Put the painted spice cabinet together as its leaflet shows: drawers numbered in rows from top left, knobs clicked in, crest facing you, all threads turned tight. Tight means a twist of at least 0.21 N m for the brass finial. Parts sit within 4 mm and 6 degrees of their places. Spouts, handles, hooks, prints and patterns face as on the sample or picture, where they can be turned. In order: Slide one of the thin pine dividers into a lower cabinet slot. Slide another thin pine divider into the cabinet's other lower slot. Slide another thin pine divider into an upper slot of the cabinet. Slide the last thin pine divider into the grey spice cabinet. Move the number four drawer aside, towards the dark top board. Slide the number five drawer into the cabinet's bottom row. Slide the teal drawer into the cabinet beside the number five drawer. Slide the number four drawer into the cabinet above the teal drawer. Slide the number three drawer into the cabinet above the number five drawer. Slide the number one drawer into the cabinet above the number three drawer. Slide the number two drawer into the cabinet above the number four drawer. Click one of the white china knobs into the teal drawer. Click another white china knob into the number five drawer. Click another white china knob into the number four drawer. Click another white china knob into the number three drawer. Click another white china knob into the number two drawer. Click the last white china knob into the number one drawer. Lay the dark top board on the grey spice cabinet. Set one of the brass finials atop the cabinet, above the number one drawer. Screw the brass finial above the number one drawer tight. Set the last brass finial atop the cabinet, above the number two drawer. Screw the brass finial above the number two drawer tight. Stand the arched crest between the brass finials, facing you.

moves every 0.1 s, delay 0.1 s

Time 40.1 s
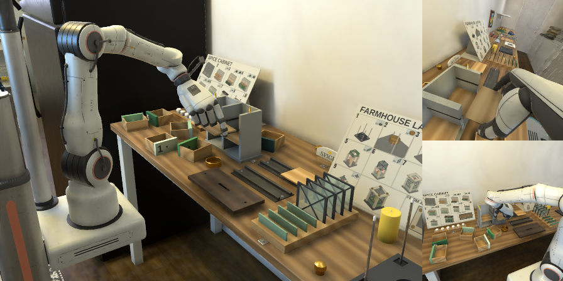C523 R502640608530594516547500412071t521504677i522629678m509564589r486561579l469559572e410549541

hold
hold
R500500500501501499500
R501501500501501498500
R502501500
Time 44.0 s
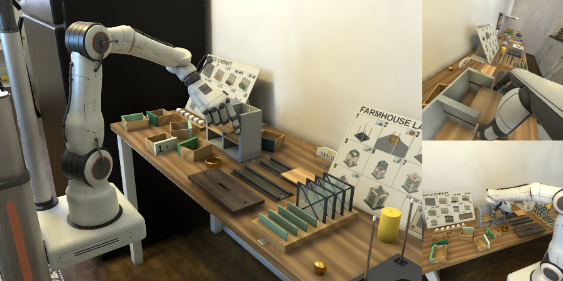C523 R511640613530593520554500416081t522497677i522637678m509563593r486560582l469557574e414550545

Rm500500509l500499504
R492500495m500501506r500500505l500500502
R479499487r500500503l501500502
R470498484500499500500r500500503l501500502
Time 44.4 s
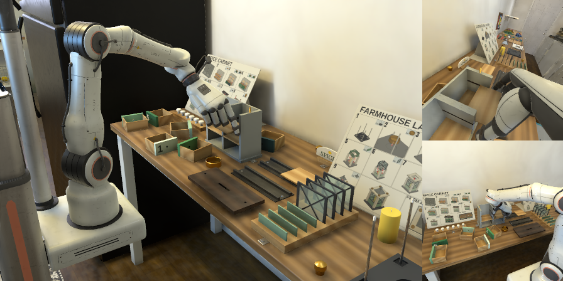C523 R509641612530593519554500416085t522494677i522638678m509562604r486558590l469556580e413550544

R467499488499498500500m500500501l501500502
R469501500498496500500r500499502l500500503
R472502516497493500500
R481502524496493500500l500500502
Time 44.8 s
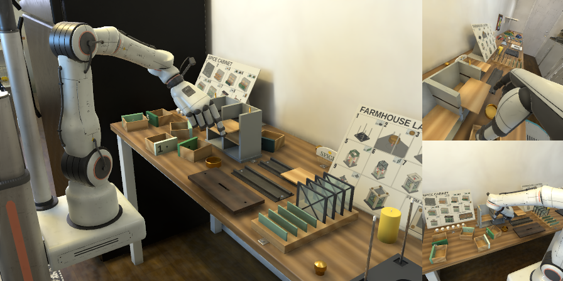C523 R495640610530593520558498419085t522494677i522638678m509562605r486557593l470556583e407549536

R493502524497495500500
R504501519499496500500
R511501512
R514500509
